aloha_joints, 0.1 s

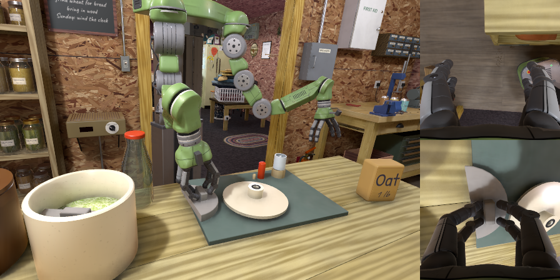R joints 31 -5 52 65 132 151 22, 470 -364 57, 8 21 -97, 34 91 23, 23, tips 18 -20 146, 18 19 146, -18 20 146, -18 -20 146. L joints 34 21 5 97 128 146 159, 502 444 69, 21 1 -98, -37 -93 -9, 126, tips 18 74 147, 18 -74 147, -18 -74 147, -18 74 147. Torso joints 808. Base. Camera 900 -769 396, -67 67 -31, 70 71 4
[0.587, 0.362, 0.080, 1.694, 2.238, 2.548, 2.772, 1.00, 0.018, 0.074, 0.147, 0.018, -0.074, 0.147, -0.018, -0.074, 0.147, -0.018, 0.074, 0.147, 0.540, -0.087, 0.912, 1.131, 2.299, 2.632, 0.390, 0.18, 0.018, -0.020, 0.146, 0.018, 0.019, 0.146, -0.018, 0.020, 0.146, -0.018, -0.020, 0.146, 0.808, 0.000, 0.000, 0.000]

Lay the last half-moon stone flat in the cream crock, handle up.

[0.587, 0.362, 0.080, 1.694, 2.238, 2.548, 2.772, 1.00, 0.018, 0.074, 0.147, 0.018, -0.074, 0.147, -0.018, -0.074, 0.147, -0.018, 0.074, 0.147, 0.542, -0.088, 0.907, 1.137, 2.303, 2.628, 0.393, 0.12, 0.018, -0.016, 0.146, 0.018, 0.014, 0.146, -0.018, 0.016, 0.146, -0.018, -0.016, 0.146, 0.808, 0.000, 0.000, 0.000]
